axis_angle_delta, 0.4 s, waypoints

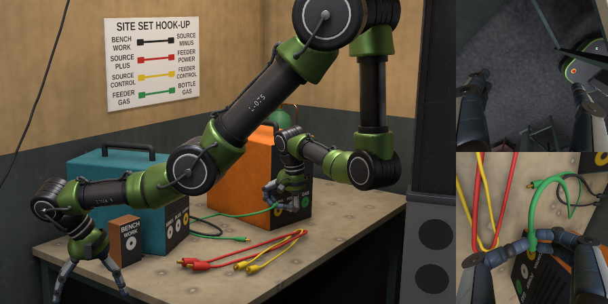R 363 -439 104, 51 -17 -84, 85 -3 53, 7, tips 0 -12 126, 12 13 130, -12 13 130. L 599 222 83, 2 -1 -100, -85 -52 -1, 126, tips 0 75 145, 12 -74 147, -12 -74 147. Base. Camera -123 1283 712, 34 -91 -24, -94 -35 0

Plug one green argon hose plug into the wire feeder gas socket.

right position: -5.5 -5.5 0.6; rotation: -0.43 0.24 0.87 29.8; gripper: 0.0; thumb: 0.0 1.2 -0.6; index: 0.0 -1.6 -1.2; middle: 0.0 -1.5 -1.1
left position: 0.0 0.0 0.0
